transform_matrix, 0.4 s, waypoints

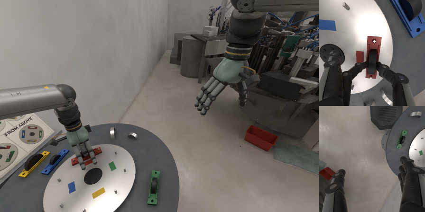R 483 -283 341, 0 0 -100, 0 100 0, 126, tips 0 -75 145, 23 74 147, 0 74 147, -23 74 147. L 627 245 50, -3 -2 -100, 91 41 -3, 10, tips 0 15 144, 23 -84 143, 0 -12 146, -23 -85 143. Base. Camera 143 -16 584, 82 -15 -55, -18 -98 0
right matrix: -1.000 0.000 0.001 0.483 0.000 1.000 0.002 -0.283 -0.001 0.002 -1.000 0.341; gripper: 0.126; thumb: 0.000 -0.075 0.145; index: 0.023 0.074 0.147; middle: 0.000 0.074 0.147; ring: -0.023 0.074 0.147
left matrix: -0.414 0.910 -0.029 0.627 0.910 0.413 -0.020 0.245 -0.006 -0.035 -0.999 0.050; gripper: 0.010; thumb: 0.000 0.015 0.144; index: 0.023 -0.084 0.143; middle: 0.000 -0.012 0.146; ring: -0.023 -0.085 0.143
base: 0.000 0.000 0.000

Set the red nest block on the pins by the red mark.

right matrix: -1.000 0.000 0.000 0.483 0.000 1.000 0.001 -0.283 0.000 0.001 -1.000 0.341
left matrix: -0.437 0.899 -0.032 0.627 0.899 0.437 -0.020 0.249 -0.004 -0.038 -0.999 0.074; gripper: 0.012; thumb: 0.000 0.016 0.144; middle: 0.000 -0.014 0.146
